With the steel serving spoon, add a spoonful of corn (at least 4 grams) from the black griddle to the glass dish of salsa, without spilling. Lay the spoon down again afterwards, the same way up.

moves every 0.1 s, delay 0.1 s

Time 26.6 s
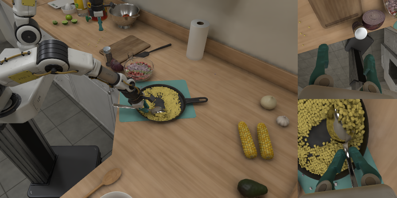C546 R498696422544590507488514402007e425595390 L431646534500600500522500403072e380557486

R498495501480495493500
R498495502480495493500
R498494503481495494500
R498492504480494494500
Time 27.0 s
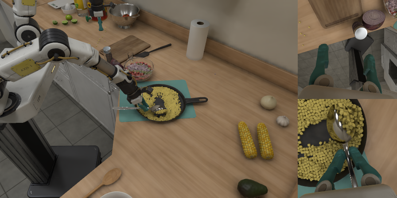C546 R498695422552585487495488401007e422594403 L431646534500600500522500402072e380556486

R498491505481494494500
R498490506483494494500
R498490507485495495500
R499492505489496497500
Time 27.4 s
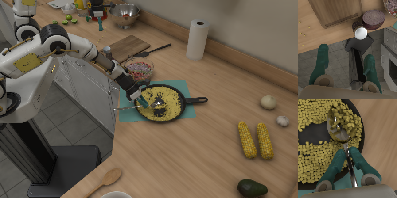C546 R497692424560575472501464407007e419595412 L431646534500600500522500402072e380556486

R499494503492497498500
hold
hold
hold
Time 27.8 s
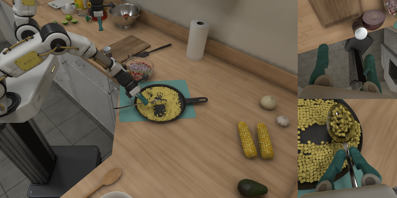C546 R497689426564569466504453412007e418596415 L431646534500600500522500402072e380556486

hold
hold
hold
hold
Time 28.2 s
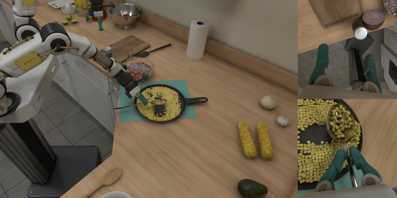C546 R497690426564569466504453412007e418596415 L431646534500600500522500402072e380556486

hold
hold
hold
hold
hold
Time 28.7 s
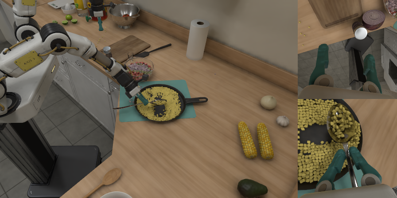C546 R497690426564569466504453412007e418596415 L431646534500600500522500402072e380556486

hold
hold
hold
hold
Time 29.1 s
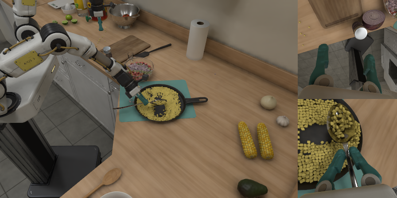C546 R497690426564569466504453412007e418596415 L431646534500600500522500402072e380556486

hold
hold
hold
hold
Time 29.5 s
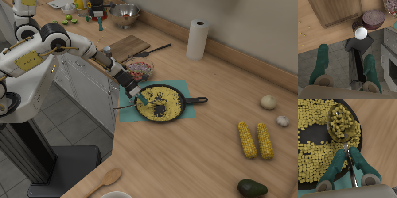C546 R497690426564569466504453412007e418596415 L431646534500600500522500402072e380556486

hold
hold
hold
hold
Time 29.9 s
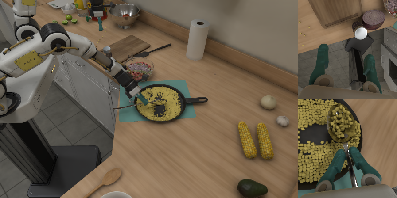C546 R497690426564569466504453412007e418596415 L431646534500600500522500402072e380556486

hold
hold
hold
hold
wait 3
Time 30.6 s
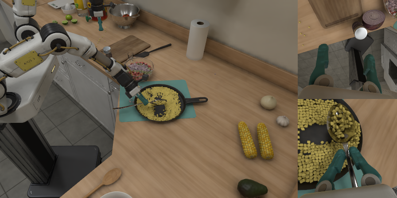C546 R497690426564569466504453412007e418596415 L431646534500600500522500402072e380556486

R498498501
R496497504501499500500
R494496510501498500500
R493494515501497500500
R491492521502496501500
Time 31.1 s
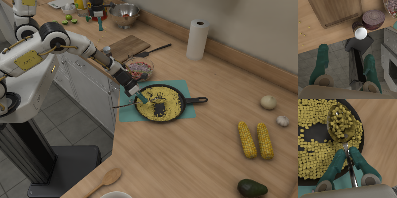C546 R496689429564570468506454411007e417596416 L431646534500600500522500402072e380556486

R489491525503495501500
R487491529504494501500
R486491530503493501500
R486490531504493502500
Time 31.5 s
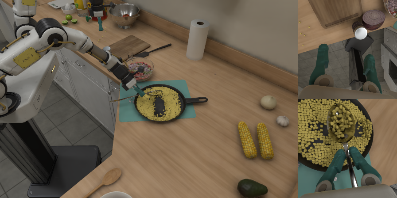C546 R492686439565572475512457410007e415593418 L431646534500600500522500402072e380556486

R486491532504493502500e496495501
R486491534504493502500
R486492535504493502500
R485493536505493502500
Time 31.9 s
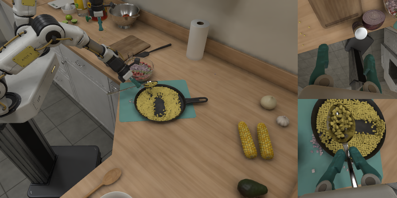C546 R487683452565574484522462410007e413591419 L431646534500600500522500402072e380557486

R484494537505492502500
R484495537505492503500
R485496537505492503500
R485497537505492503500
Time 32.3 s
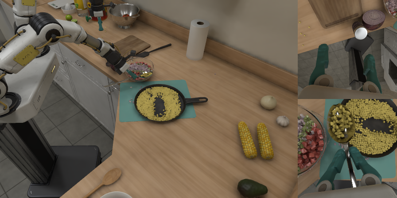C546 R481681467563578496532469411007e411590421 L431646534500600500522500402072e380557486

R485498537506492503500
R485497536506493503500
R486497534506493504500
R486498532505493504500
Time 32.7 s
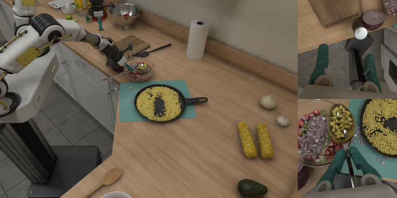C546 R476680482559580507542477413007e410592424 L431646534500600500522500402072e380557486

R488498530505494503500
R490498526504495503500
R491498520503496502500
R493498513503497502500
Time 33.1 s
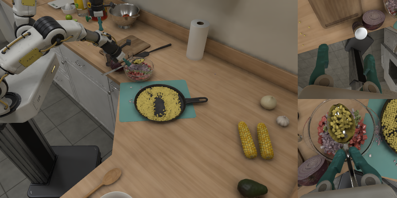C546 R472680493554582516550484415007e410596426 L431646534500600500522500402072e380557486

R495499507502498501500
hold
R499498500
hold
